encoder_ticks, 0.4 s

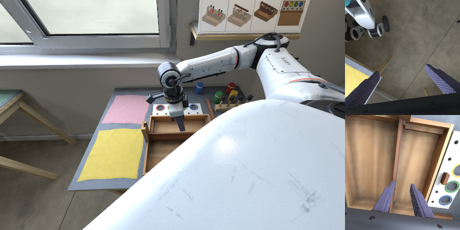R joints 88 62 -98 125 -93 95 13, 330 -293 110, -14 -16 -98, 76 -65 0, 42. L joints -9 110 21 121 112 -89 36, 341 371 262, 0 0 -100, 0 100 0, 128. Torso joints 346. Base. Head -42 50. Camera 127 -51 551, 48 -43 -77, -67 -74 0
3054,2757,934,3465,988,3124,2194,42,1946,3295,2282,3420,3325,1033,2453,128,346,0,0,2048,1570,2618

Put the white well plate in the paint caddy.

3046,2811,956,3364,976,3069,2039,42,1946,3295,2282,3420,3324,1033,2453,128,346,0,0,2048,1570,2618
